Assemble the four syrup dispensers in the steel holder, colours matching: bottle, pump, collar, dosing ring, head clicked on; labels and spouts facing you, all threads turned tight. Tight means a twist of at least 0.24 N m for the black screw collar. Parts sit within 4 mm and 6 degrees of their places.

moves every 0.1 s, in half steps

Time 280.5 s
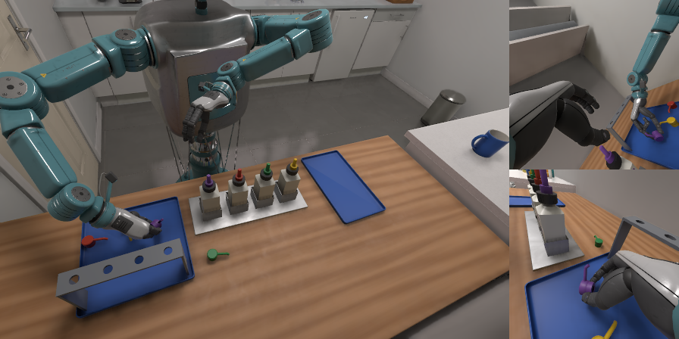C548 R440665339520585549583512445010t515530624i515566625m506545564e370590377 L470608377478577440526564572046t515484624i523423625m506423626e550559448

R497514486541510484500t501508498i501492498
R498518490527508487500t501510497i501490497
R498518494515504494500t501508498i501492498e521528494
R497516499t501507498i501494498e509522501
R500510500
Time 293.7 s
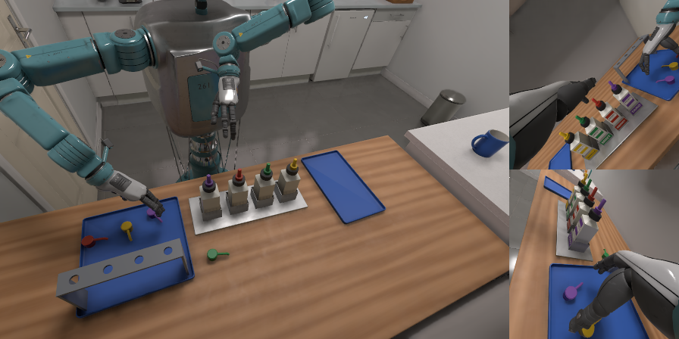C548 R433652350503600508594500466096t515488623i524606624m506606625e353584394 L489614400504598479481521596000t553406586i528372612m504411626e546542455

Lt479518512i502517511m501574443
Lt483512506i501510505
Lt490507502i500508504m500503479
Lt496503501m500500493
Lt499502501m500499495
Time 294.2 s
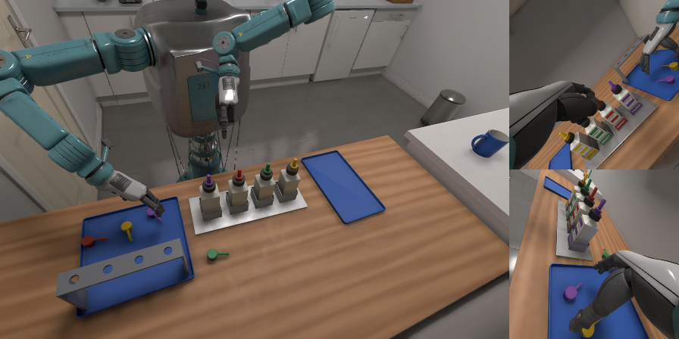C548 R433652350503600508594500466096t515488623i524606624m506606625e353584394 L489614400504598479481521596000t533421595i529389621m505461567e546542455

Lt500501500m500499496
Li500501500
hold
hold
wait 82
R501500502498510501500t500508501i500494501m500496500
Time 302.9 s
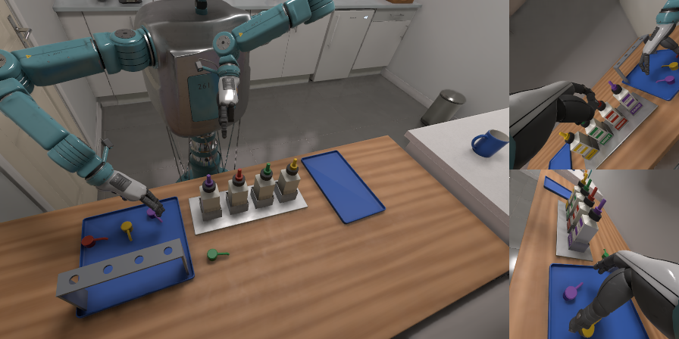C548 R433652350503600508594500465096t515488623i524605624m506606625e353584394 L489614400504598479481521596000t533422594i529390621m505460564e546542455

R503502503498520501500t500513501i500489501m500491500
R505506507497538503500t500516501i500486500m500487500
R506508509497554503500t500514500i500488500m500487500
R506508509496562501500t500513500i500488500m500487500
R505510507496564501500t500514500i500487500m500488500
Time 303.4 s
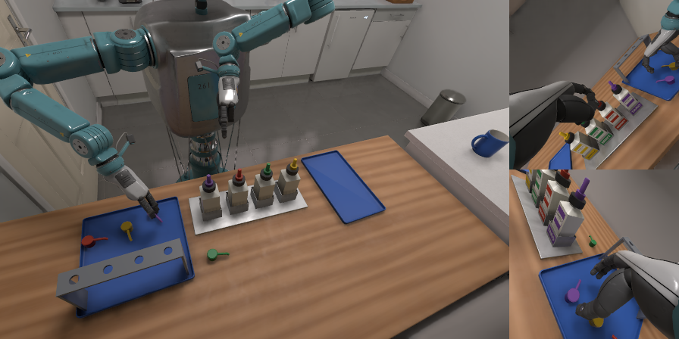C548 R434654352503600504571501430061t515510624i523585625m506587625e352584396 L489614400504598479481521596000t533422594i529390621m505460564e546542455

R506510504496564501500t500513500i500488500m500488500
R506510504498564501500t500505500i500490500m500488500
R503510503498564501500t500502500i500495500m500494500
R503512503497564503500t500502500i500497500m500495500
R501514504499564503500m500497500e550508448
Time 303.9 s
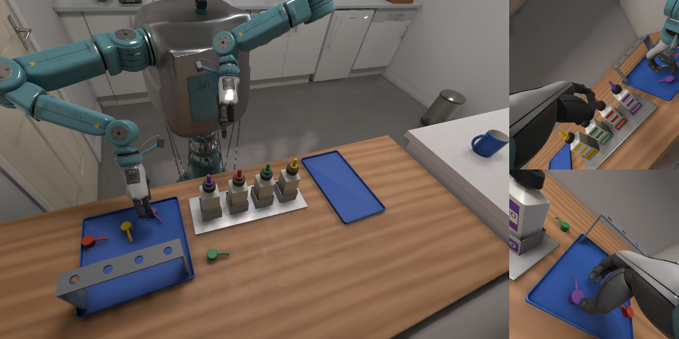C548 R435657353502600500520500402039t515519624i523573625m506574625e358586388 L489614400504598479481521596000t533422594i529390621m505460564e546542455

R501514504499564503500t500501500m500499500
R500512500500564504500t500506499i500496499m500497499
R499514503501564504500t500501500i500499500m500499500 L500500500
R501512504501564502500t500506499i500497500m500497500
R500512504501560502500t500499501i500502501m500501501
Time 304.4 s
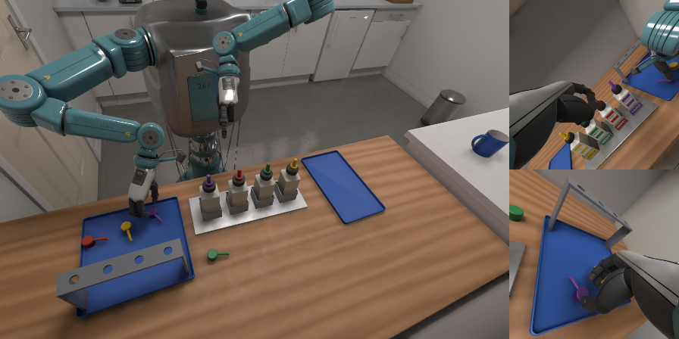C548 R435661354500600500462500407031t515524624i523570625m506571625e373589375 L489614400504598479481521596000t533422594i529390621m505460564e546542455

R499510503501546502500e546508475
R500506500500530500500m500501500e528500485
R500504500500518500500t500499500
R499504503500512500500
hold
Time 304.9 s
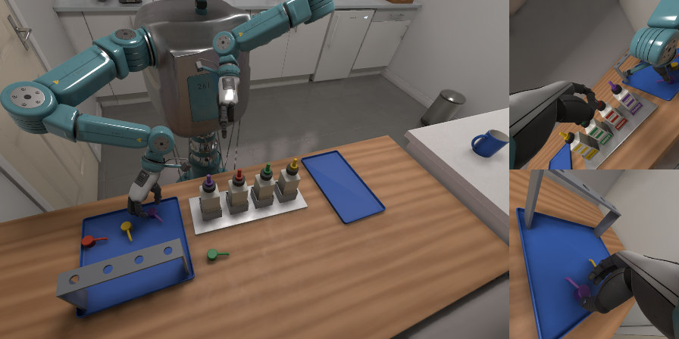C548 R435662354500600500443500418035t515522625i523572626m506572625e381590371 L489614400504598479481521596000t533422594i529390621m505460564e546542455

R500500500
hold
hold
R500516500
R500530500t500501500i500498500
R500536500501498502500m500499500
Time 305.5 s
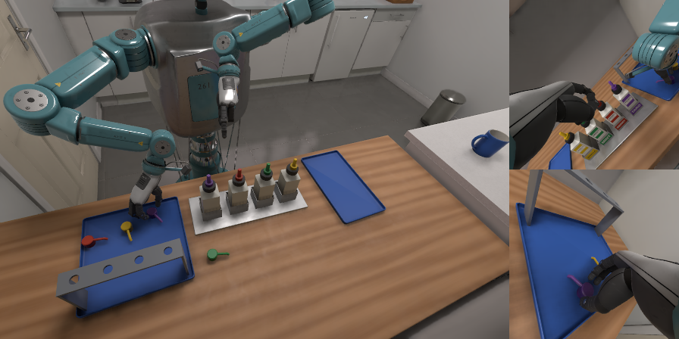C548 R435666354500600500443500418034t515522625i523571626m506572625e382591371 L489614400504598479481521596000t533422594i529390621m505460564e546542455

R500530500t500503500i500496500m500498500
R500520500500500500500t500505500i500494500m500496500
R500510500t500505500i500494500m500496501
R500504500t500505500i500493500m500496501
R500502500t500505500i500493500m500495500
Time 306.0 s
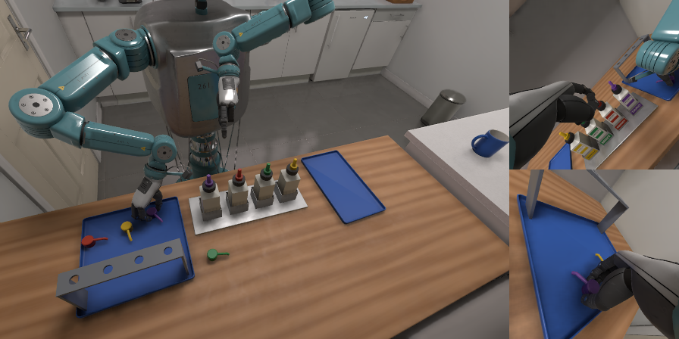C548 R435670354500600500443500418023t515527625i524564626m506567626e383593371 L489614400504598479481521596000t533422594i529390621m505460564e546542455

Rt500500499i500499499m500494499
Rt500499500m500494500
Rt501506499i500494499m500498500
Rt501514497i499491498m500497498
R500498500t501513497i499493499m500499498
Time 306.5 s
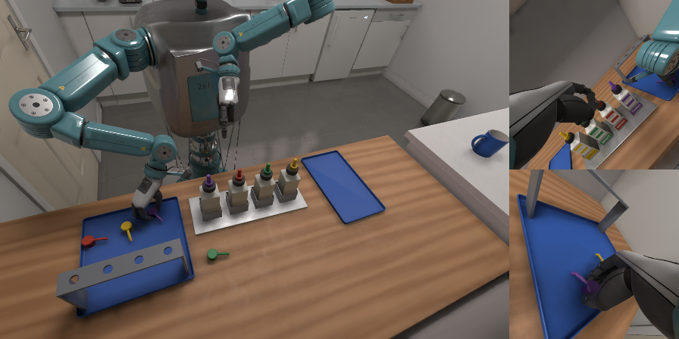C548 R435670354500600500443500418020t515527625i524562626m506563626e383593371 L489614400504598479481521596000t533422594i529390621m505460564e546542455

R500492500500494500500t501513497i499493498m500497498
R502480499500486500500t502514497i499492498m500495498
R506462500500466500500t502514496i498491497m500494498
R513446501500446500500t502514496i498490497
R520438501500438500500
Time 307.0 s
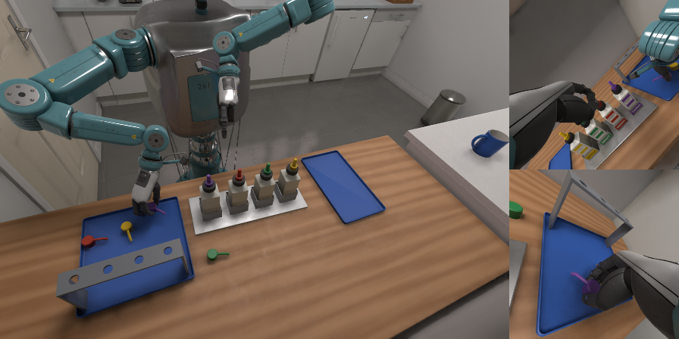C548 R437661354499600500470500405019t515529624i524562626m506564625e377590373 L489614400504598479481521596000t533422594i529390621m505460564e546542455

R524440501502436499500t502516496m500494498
R527442504502436499500t502518494i498489496m500493497
R530444505500436500500t503519494i498488496m499492497
R534446504500434500500
R534448504500434500500
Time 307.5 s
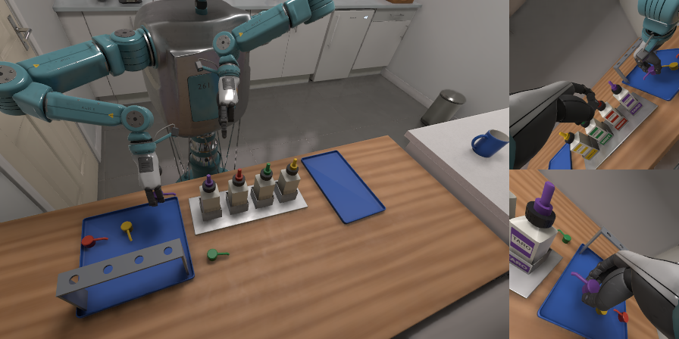C548 R444647355499600500523500403018t515529624i525561626m506563625e366585380 L489614400504598479481521596000t533422594i529390621m505460564e546542455

R536448505500436500500
R539448506502436499500
R541450505502436499500
R541452505500434500500e506482493
R543454505500434500500
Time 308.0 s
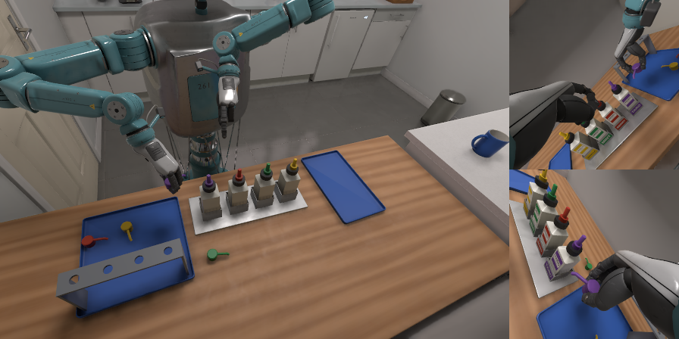C548 R455632357499600500578501437018t515529624i525561626m506563625e364581382 L489614400504598479481521596000t533422594i529390621m505460564e546542455

R545456506499436498500
R548458507500436500500
R548458507500434500500
R550460506502434499500
R552464507502436499500
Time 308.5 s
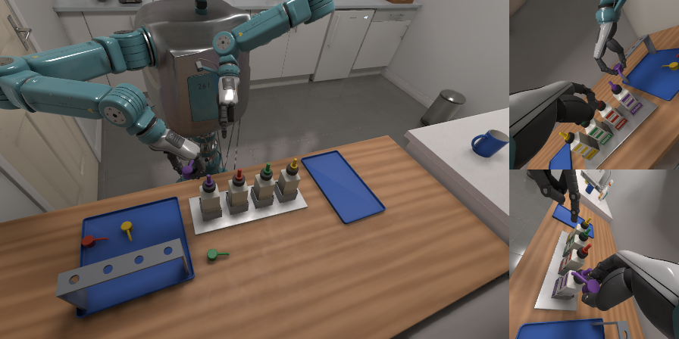C548 R468621358500600500600500492018t515529624i525561626m506563625e373577375 L489614400504598479481521596000t533422594i529390621m505460564e546542455

R555470508500436500500e568480465
R554474507500438500500
R541482505500452500500
R525494503500470500500
R516498502499482498500i497487496m500493498
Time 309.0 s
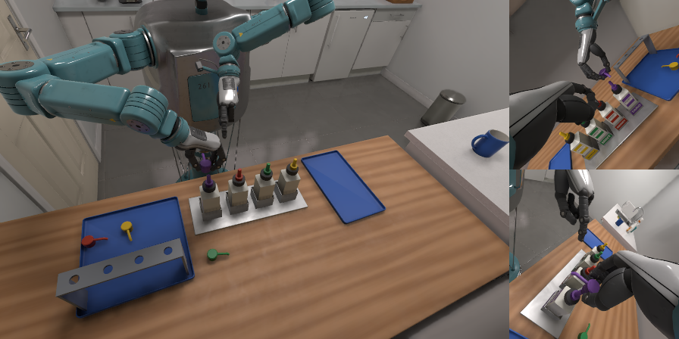C548 R479616359500600500594500534018t515529624i525561626m506563625e389574368 L489614400504598479481521596000t533422594i529390621m505460564e546542455

R512498502499488498500
R506500500500494500500
R502500499
hold
hold
R500522500t504524492i497484494m500490496 L482508481493498498500
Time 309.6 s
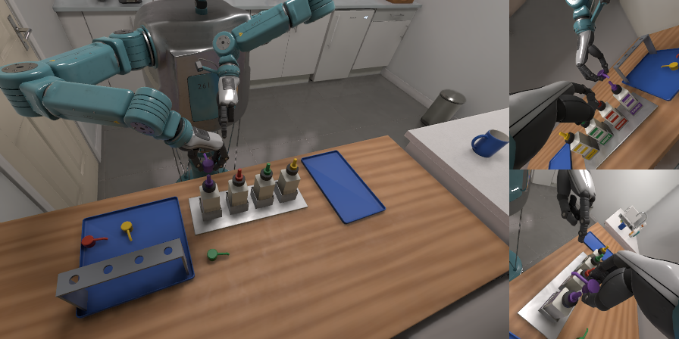C548 R480616360500600500593500538018t515529624i524561626m506563625e391574367 L489614400504598479481521596000t533422594i529390621m505460564e546542455

R498540501t504526491 L464518463486494497500e453526456
R496538500i497483493m500490495 L452524455483494494500e449552443
R499524498 L454522454483494494500e456568444
R501516502 L465520456486494497500e467568455
R501512502 L478518455488496498500e477558468
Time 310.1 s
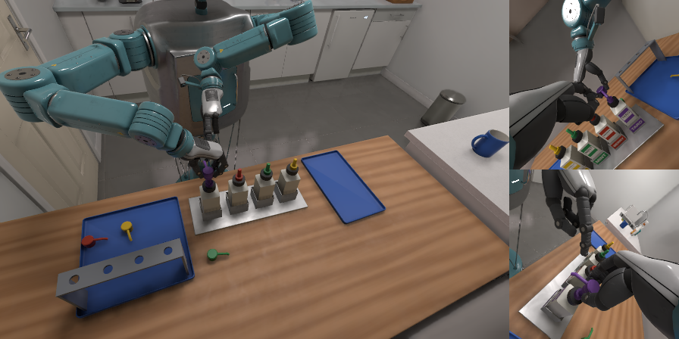C548 R480623360500600500593500538017t515529624i525560625m506562625e391577367 L479619389509594467477534591000t533422594i529390621m505460564e535555442

R500508500 L491516454493498498500e496556478
L500514457e506550487
L509512458498500501500e514546492
L511512461e515546494
Rt504527490m500491497 L510508470e509534496
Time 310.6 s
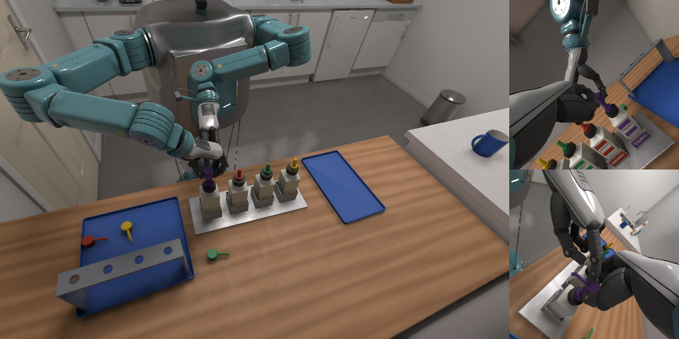C548 R480624360500600500593500538017t515529624i525559625m506562624e391578367 L479623377510593464476537590000t533422594i529390621m505460564e536568438

L504504483e506524498
L502502493
hold
hold
hold
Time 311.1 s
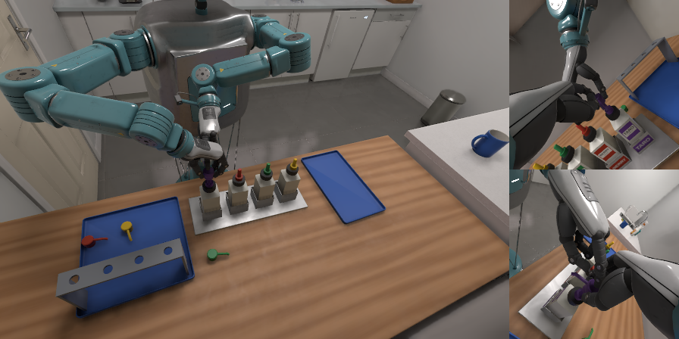C548 R480624360500600500593500538017t515529624i525560625m507563625e391577367 L480624375510593464476537590000t533422594i529390621m505460564e537571438

R500506500500506500500 L501502497
R499506498502510499500 L500506496e504518499
R497506499502508499500 L499508496e501524497
L501508497e504528499
L499506498e499524498
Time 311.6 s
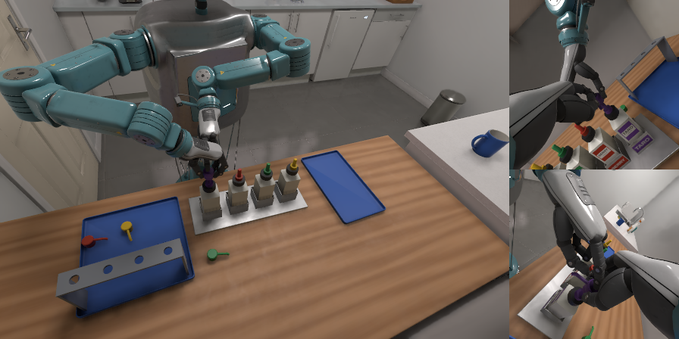C548 R480624360501600501594499533017t515530624i525560625m507563625e389577367 L480625375510593464476537590000t533422594i529390621m505460564e538576438

L500508500e502520499
R500506500 Le504512500
hold
R500506500t505525491 L501504497
Li500502501
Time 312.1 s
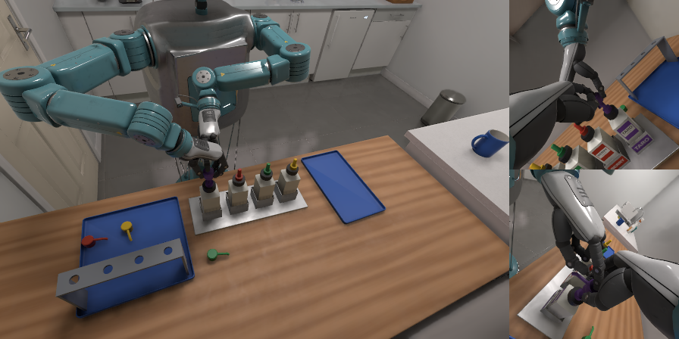C548 R480624360501600501594499533017t515530624i525560625m507563625e389578367 L480626375510593463476538589000t533422594i529389621m505460564e538578438

hold
R500508500 L500506500i500503501
L502510499e500518500
L502512499e500526500
R500510500 L502512499e500524500
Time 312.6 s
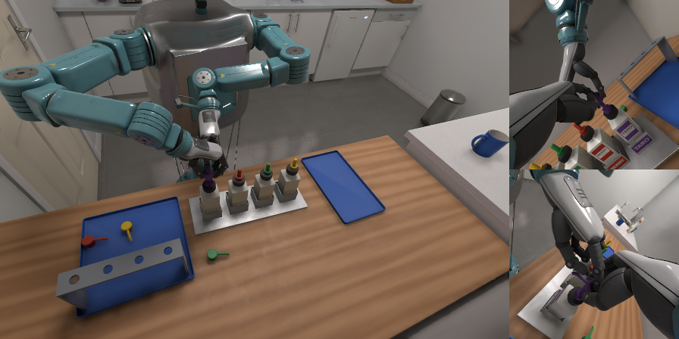C548 R480624360501600501594499533017t515529624i525560625m507563625e390577368 L480626375510592463476538589000t533422594i529388620m505460564e538581438

Li500505502e500516500
hold
Li499506503
Ri496484493 Li499507503
Rt506528489i495482493m499490496 L501510497i499508503
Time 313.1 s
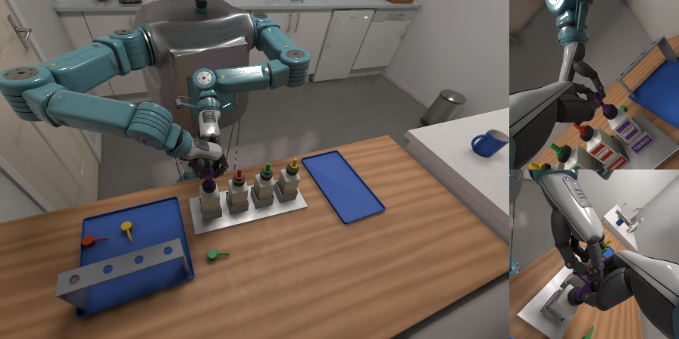C548 R480624360501600501594499533017t515529624i525559625m507563625e390577368 L480626375510592462476539589000t533422594i529387620m505460564e539583438

Rt506530488i495482492m499489495 L500514500i500507503
R500512500 L501516502i500508503e500520500
R499512498 L501518502e500528500
R499512498 L500520500i499510503e498528501
hold
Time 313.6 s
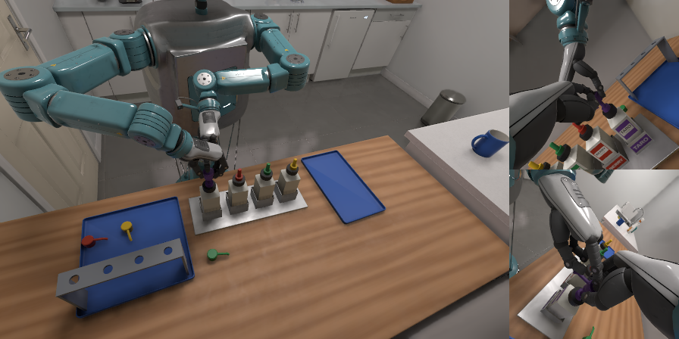C548 R480625360501600501594499533017t517529624i523560625m506562624e389578367 L479627375510592461476540588000t533422594i529386620m505460564e539587438

L502516499
Li499512504
Rt503530488m500490497
Li499513504
L502518499
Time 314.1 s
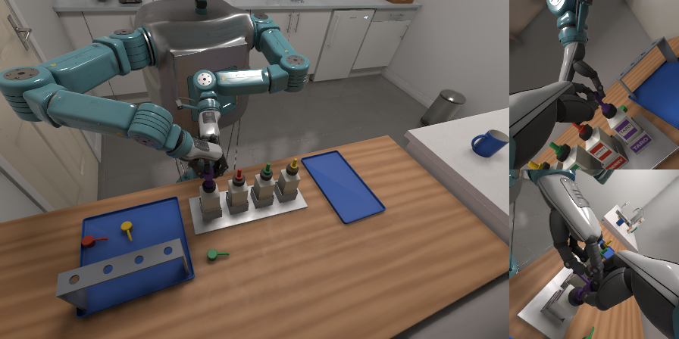C548 R480625360501600501594498533017t517530624i523560625m506562625e389578367 L479627375510591461476540588000t533422594i529387620m505460564e539587438

L502522499i499513505e498520501
L500524500i499513505e496530501
R499512498 L500524500e496528501
L502522499i499516506
Rt502530488 Li499517506
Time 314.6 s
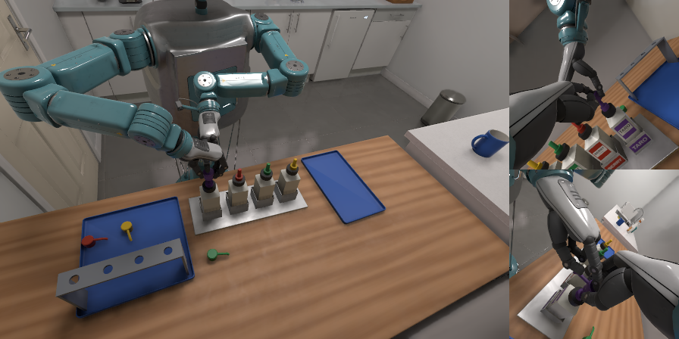C548 R480625360502600501594498533017t517530624i523560625m506562625e389578367 L479628375510591460476541588000t533422594i529384619m505460564e539592438

Li499518506
Li499519506
Li499520506
L502524499i499520506
L502528499i499520506e496522501
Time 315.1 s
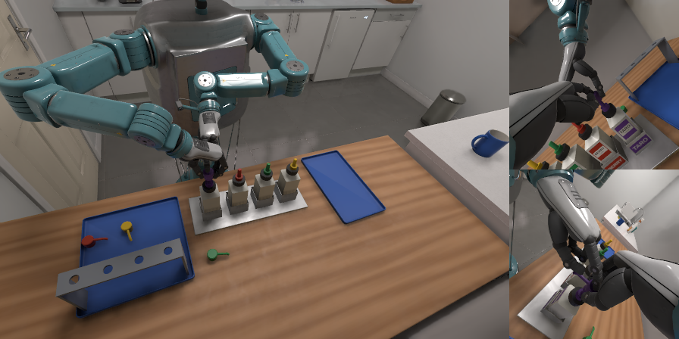C548 R480625360501600501594498533017t516530624i522560625m506562625e389578367 L479628375510591459476542588000t533422594i529385619m505460564e539592438

Li498521506e495530504
L502528499
Li498522507
Rt502530488
Li498523507
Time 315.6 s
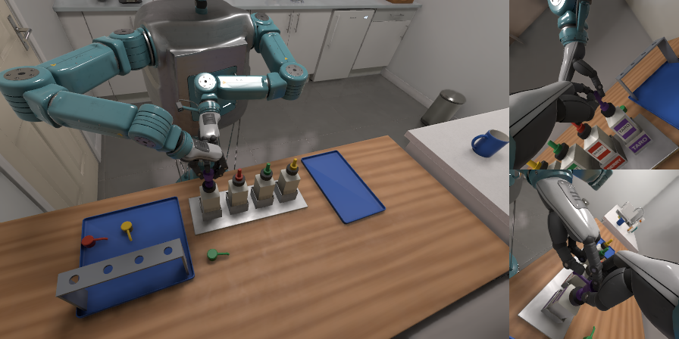C548 R480625360501600501594499533017t516530624i522560625m506562625e389578368 L479629375510591459476542587000t533422594i529385619m505460564e539595439

Li498525507
L502522499i498526507
R501504497 L502510499i498527507
R500502496 L502498499i497527507
R500500496 L500488500i497527507
R500498496 L497480503i497525506
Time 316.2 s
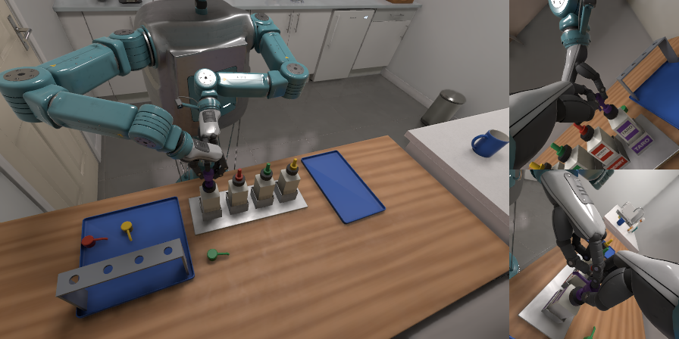C548 R480625360501600501594499533017t516530624i523560625m506563625e389578367 L480626375510592462476539589000t533422594i529399624m505460564e539594439

Rt501530488 L494480517i497521504
R499496498 L492482533i498514502
R500496500 L492480544i500495499
L498480548i501485497e506478500
R500496500 L522482549503498501500i502483496e526466507
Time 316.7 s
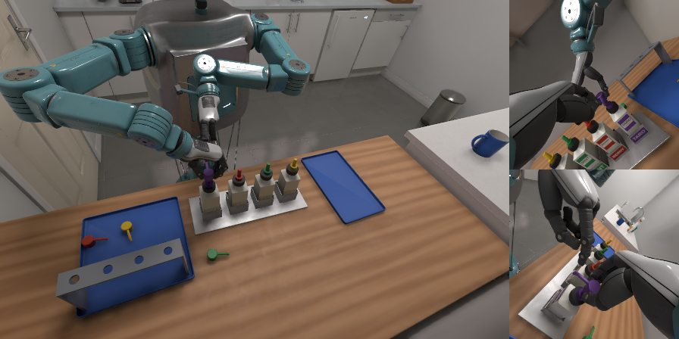C548 R480625360501600501594499533017t515530624i522560625m506563625e389578367 L479620385510593464476538590000t533422595i527403625m505460564e540591439

R500496500 L549486547504496500500i501487497e550458519
L566490543507496502500i501490497e561458530
L574492540507498502500e569472539
L575492537507498502500e570490546
L570492535507496502500e563496546
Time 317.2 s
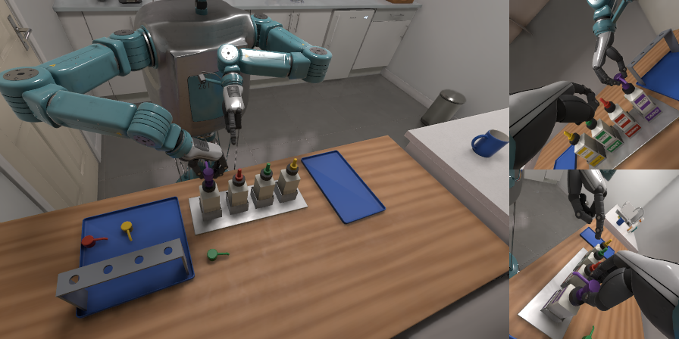C548 R480624360501600501594499533017t515530624i522560625m506563625e389578367 L497617396509595469473532591000t533422595i529390622m505460564e556583447

L543496522
hold
L500502500502500499500
Rt501529488m499489495
hold
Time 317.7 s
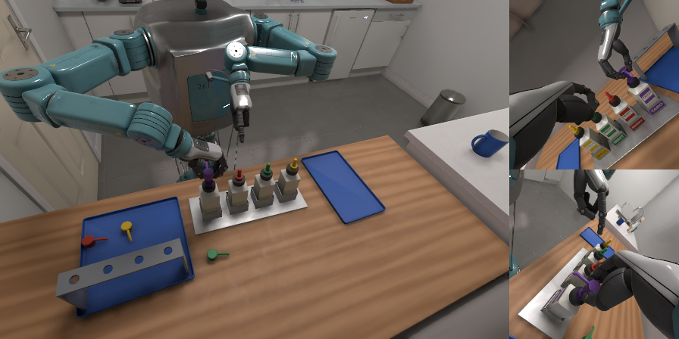C548 R480624360501600501594499533017t515530624i522560625m506563625e389577367 L500617398509595471472531591000t533422595i529390622m505460564e561582451

hold
R499504503498500501500 L499500498
R497508503t501521493i499486495m500492497
Rt500506499i500496499m500498500
R498500501t500499500i500501500m500501500
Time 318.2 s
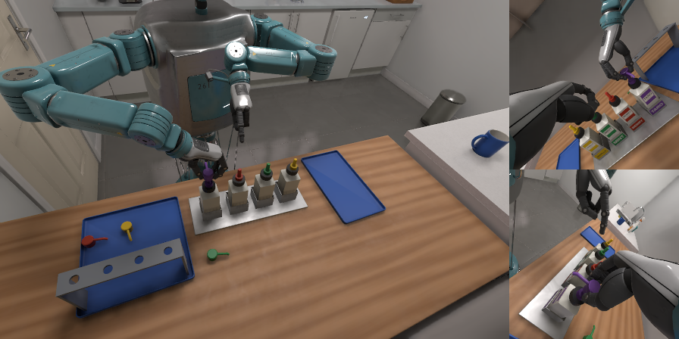C548 R480625360501600500595499533018t514529624i523561625m505563626e389578368 L500617398509595471472531591000t533422595i529390622m505460564e561582451

R500498500t500499500i499502500m500501500
R500498500t500499500i499502500m500502500
R500496500t500499500i499502500m500502500
R500492500t500495500i500507500m500506500
R500480500t501490499i501512499m501511499
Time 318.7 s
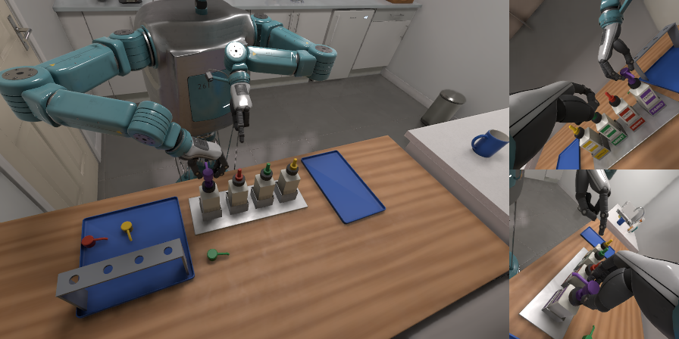C548 R480624360500600500594499533029t514524625i522567626m505569626e389577368 L500617398509595471472531591000t533422595i529390622m505460564e561582451

R492468497502504499500t501491499i501509499m501508499
R464460484502518499500t501496500i501505500m501503500e459484516
R431464473500534500500t500502500i501499500m500498500e432486529
R411492466500544500500e414502543
R404522463500546500500t500503500i500498500m500498500
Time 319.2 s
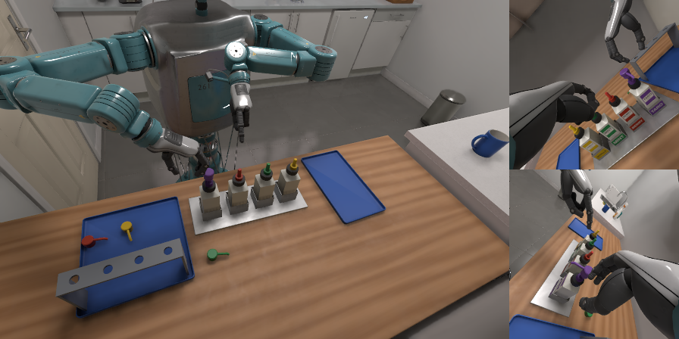C548 R465618354501600500600499507037t515520624i524573625m506573625e376575373 L500617398509595470472531591000t533422595i529390622m505460564e561583451

R401542462501546502500
R404552463501546502500
R407556461501546502500
R408556463500546500500
R409558465498548501500
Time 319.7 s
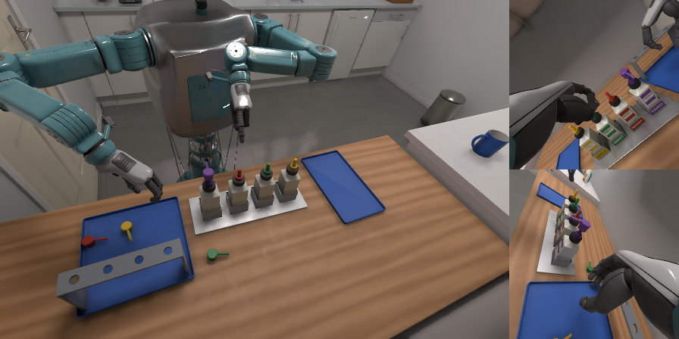C548 R439632344501600500593499465036t515521624i524572625m506572625e357582389 L500617398509595471472531591000t533422595i529390622m505460564e561583451

R411560464499548503500
R411562464501546502500
R411564466500546500500
R411564466498546501500
R413564465498546501500
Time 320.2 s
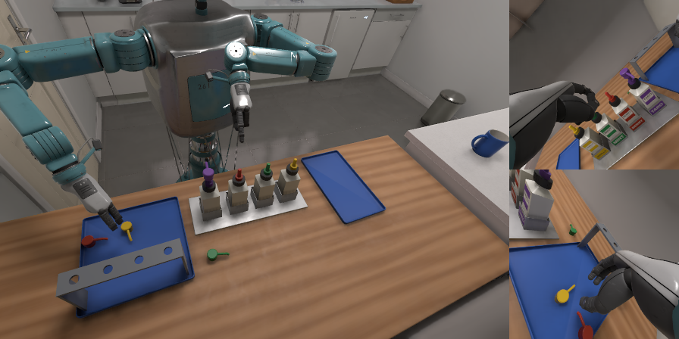C548 R415649335501600500570500428035t515521624i524572625m506572625e348584401 L500617398509595471472531591000t533422595i529390622m505460564e561583451

R414566467501546502500e488508520 Le500502500
R419562470501544502500
R441544476498532501500
R463528487498520501500
R477518492500514500500
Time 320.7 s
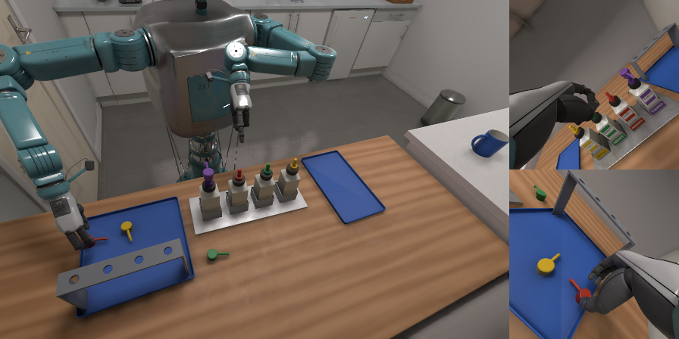C548 R399661329500600500545500411035t515521624i524572625m506572625e347585403 L500617398509595470472531591000t533422595i529390622m505460564e561583451

R484512493500510500500
R492506497
R497502499
hold
hold
R503516501
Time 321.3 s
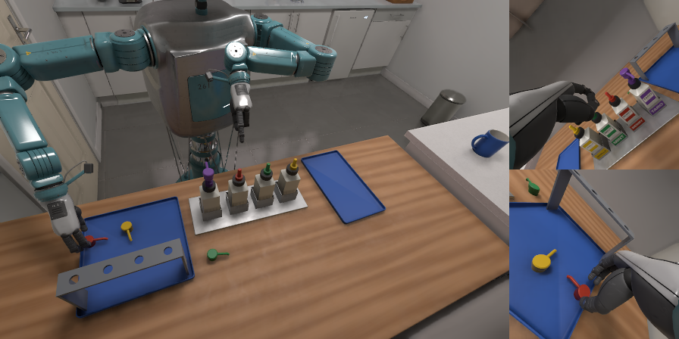C548 R397662328500600500542500409035t515521624i524572625m506572625e347585403 L500617398509595471472531591000t533422595i529390622m505460564e561583451

R505532502t500501500i500498500m500498500
R504536500t500503500i500499500
R502530499501500502500t500501500i500499500
R500520500t500504500i500496500m500495500
R500512500
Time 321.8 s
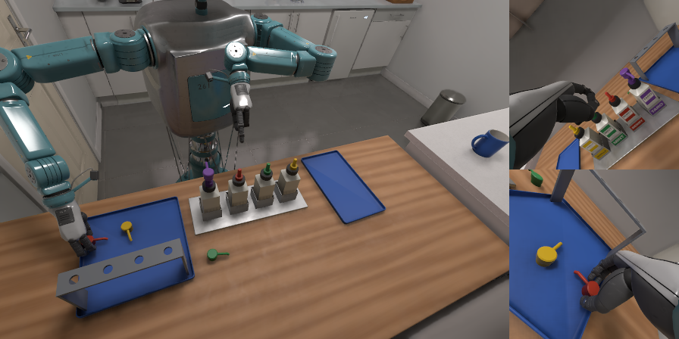C548 R398670328499600500543501410031t516523624i524570625m506569625e349586400 L500617398509595471472531591000t533422595i529390622m505460564e561583451

Rt500504500i500496500m500495500
Rt500504500i500496500m500495500
Ri500496500m500495500
Rt499499500i500496500m500501500
Ri500496500
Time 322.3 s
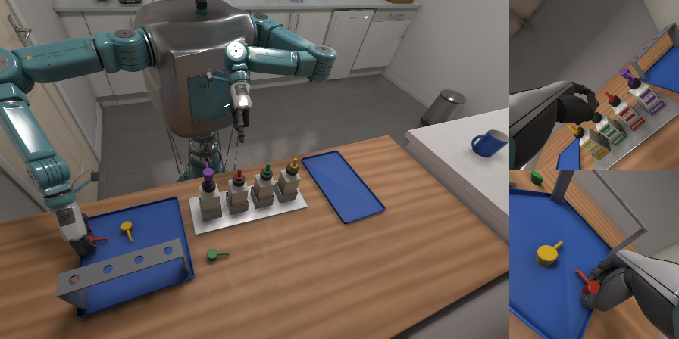C548 R398670328499600500543500410022t516526624i524564625m506564626e349586399 L500617398509595471472531591000t533422595i529390622m505460564e561583451

Ri500496500m500501499
R501498502i500495500
R505488502500496500500i500495500
R513472506500490500500t501504500i500499500m500499500
R537444513500476500500t501510498i499498499m500497499
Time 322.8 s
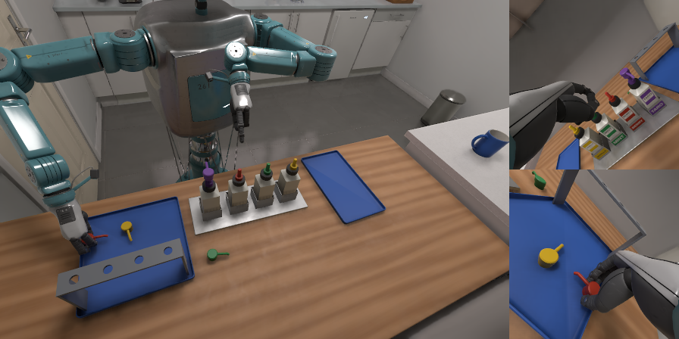C548 R399668329499600500545500411022t515525624i524559626m506565625e349585400 L500617398509595471472531591000t533422595i529390622m505460564e561583451

R561418523500462500500t501511498
R576410530500454500500i499496498m500497499
R586414533500454500500t501509498i499494498m500496499
R590420533502454499500t501511497m500495498
R591424535502454499500t501513497i499493498m500494498
